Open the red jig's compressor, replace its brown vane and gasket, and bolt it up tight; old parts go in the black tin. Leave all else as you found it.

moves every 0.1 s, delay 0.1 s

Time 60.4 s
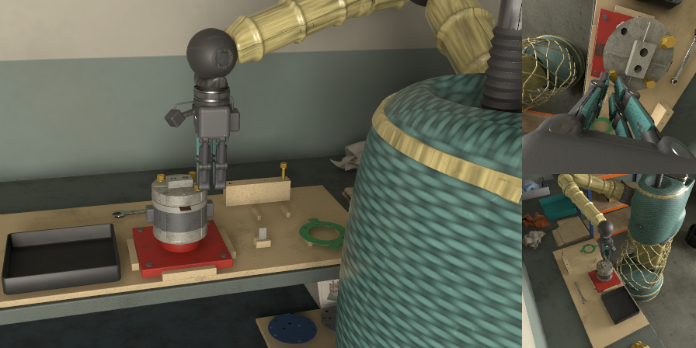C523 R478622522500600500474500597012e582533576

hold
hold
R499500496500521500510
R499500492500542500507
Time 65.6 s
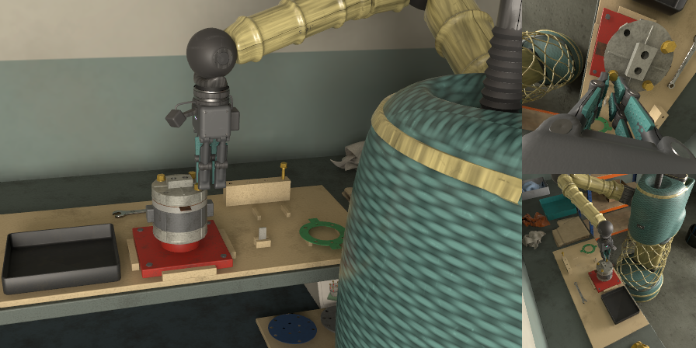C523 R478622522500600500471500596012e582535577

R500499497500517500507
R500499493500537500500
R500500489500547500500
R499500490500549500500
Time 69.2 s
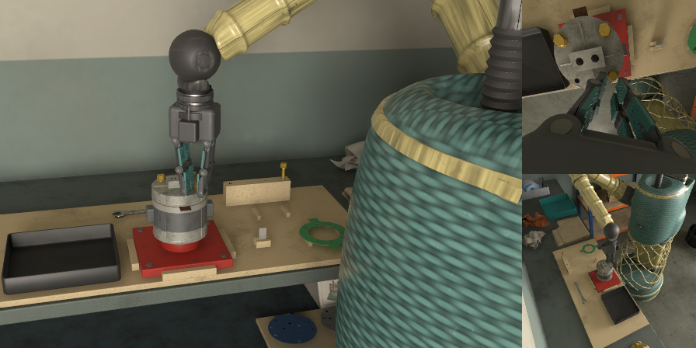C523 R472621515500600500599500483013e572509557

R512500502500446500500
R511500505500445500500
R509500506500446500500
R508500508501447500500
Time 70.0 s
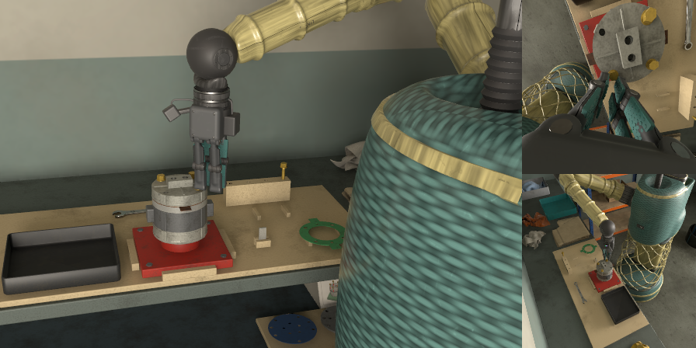C523 R479621519500600500517500598012e581529573

R499499508501460500500
R499499504501480500500
hold
hold
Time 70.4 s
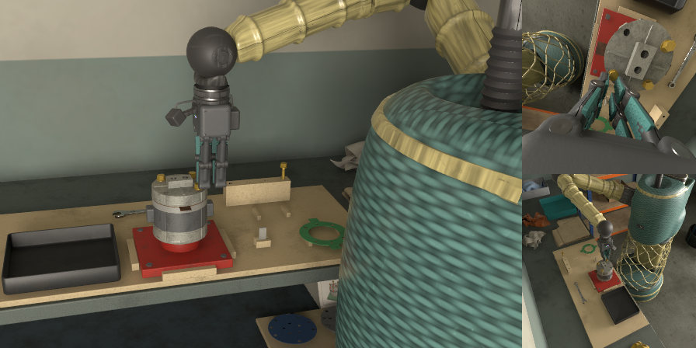C523 R478621522500600500472500596012e583535577

R500499496500520500510e499494497
R500500492500541500507e497486493
R499500490500549500500e494481489
R498500490500550500500e493479488
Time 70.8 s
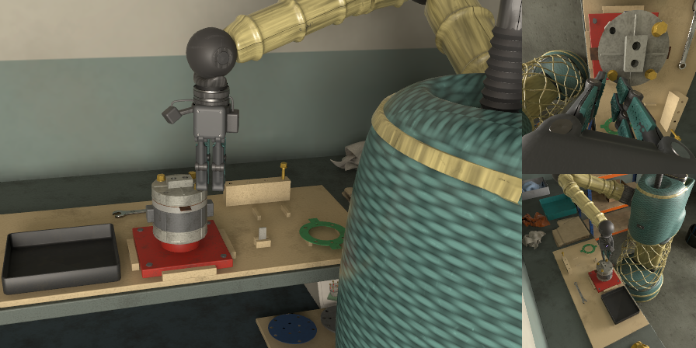C523 R478621520501600500511500599019e582532575

R496499491500550500500e492478486
R494499492500550500500e490478485
R493500493500551500500
R491500494500553500500
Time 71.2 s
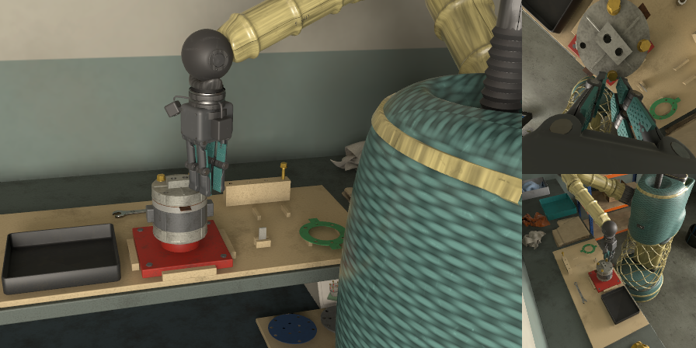C523 R476621516500600500577500564019e578522569

R490499496499554500500
R490499498499555500500
R492500500500545500488
R499500500501504500500
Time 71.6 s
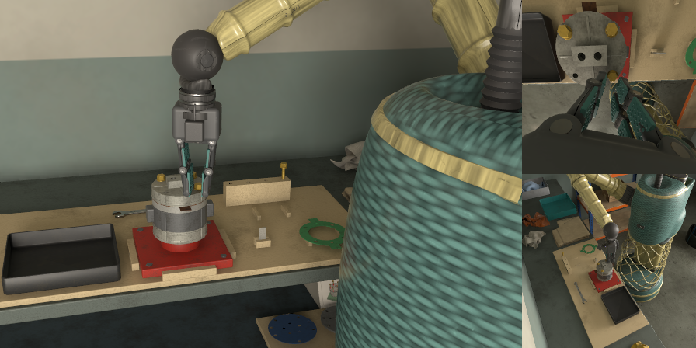C523 R472621515500600500599500488019e573511560

R507499500500464500500
R511499502500448500500e515528525
R511499504500446500500
R509499506501447500500
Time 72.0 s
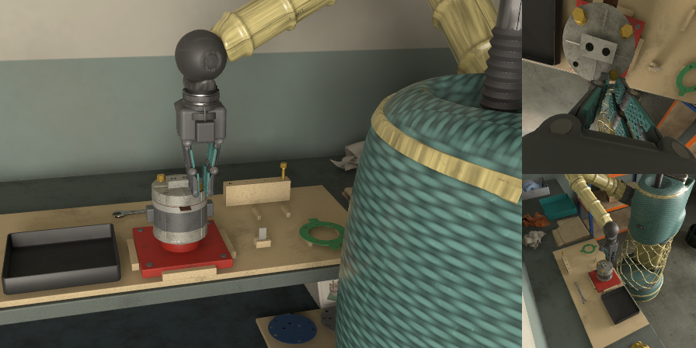C523 R475621515500600500593500536012e575515563

R508499507501447500500
R506499509501448500500
R504499509501449500500
R503499510501449500500
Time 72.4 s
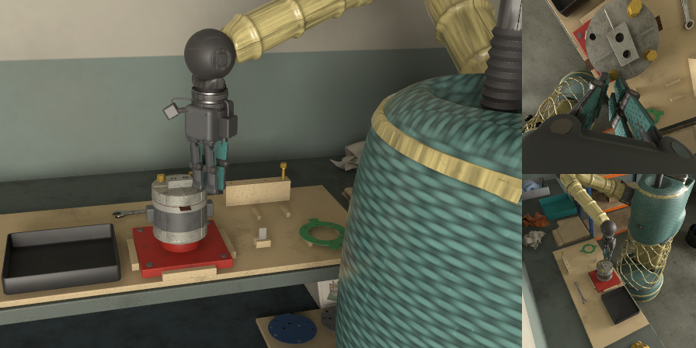C523 R478621518500600500540500592012e580526571

R501499510501449500500e506523513
R499499509501453500510
R499499503501484501507
R500499495501523500500
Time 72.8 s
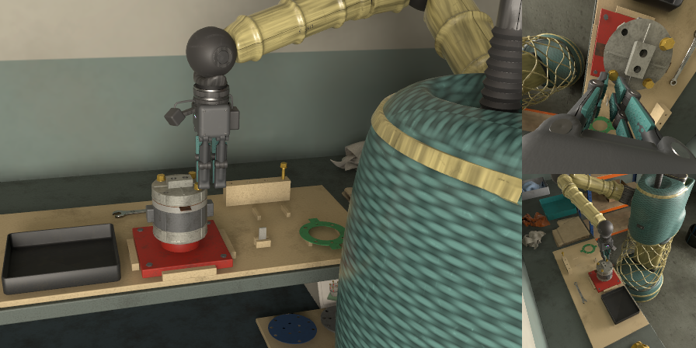C523 R478621522500600500474500596021e582535577

R500500491500544500500
R498500490500550500500
R497500491500551500500e492480488
R496499491499551500500
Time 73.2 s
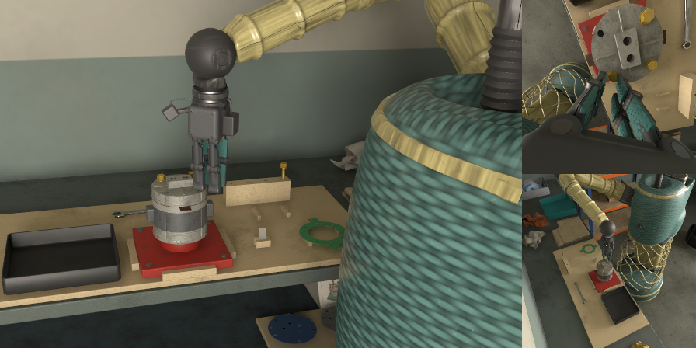C523 R478621519500600500538499593019e581528573

R494499492499551500500
R492500494500552500500
R491500495500553500500
R490499497500554500500
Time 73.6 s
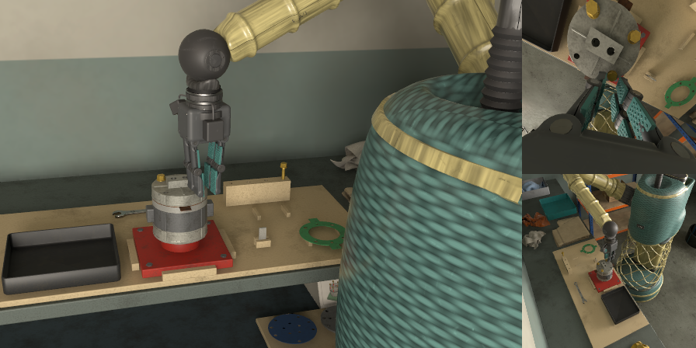C523 R475621515500600500592500538019e576519566

R489499499500555500500e488477479
R494499500500529500488e494490490
R503500500500484500500
R510500501500454500500
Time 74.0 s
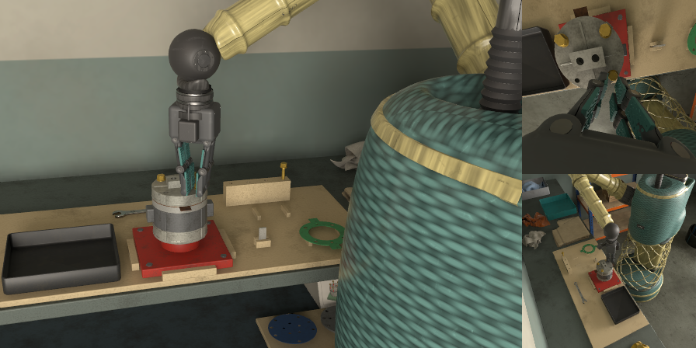C523 R472621515501600500599499486013e572510558

R511499503500446500500
R510499505500445500500
R509499507501446500500
R507499508501448500500
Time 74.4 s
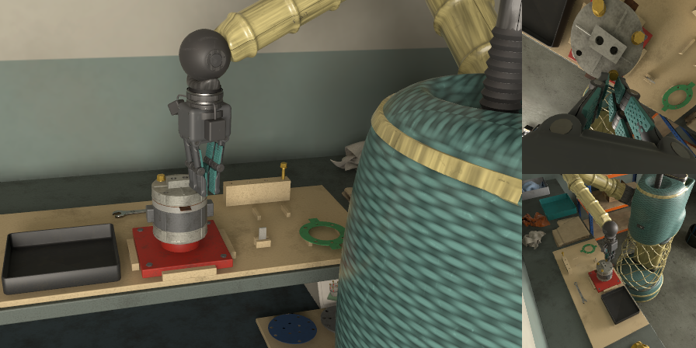C523 R476621516500600500579500561012e577520567

R505499509501449500500e510525517
R504499509501450500500
R502499510501450500500
R500499510501450500500
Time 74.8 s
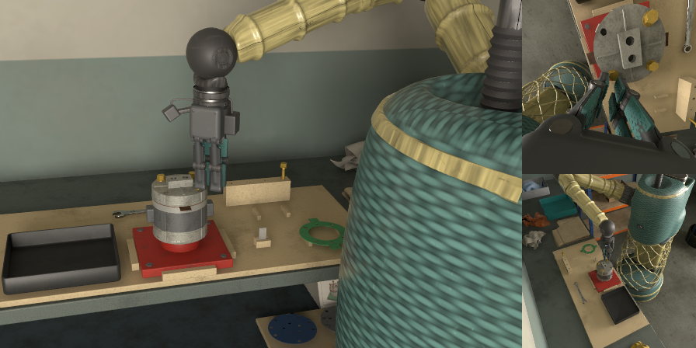C523 R478621519500600500514500599012e581530574

R499499507501463500500
R499499503501484501500
hold
hold
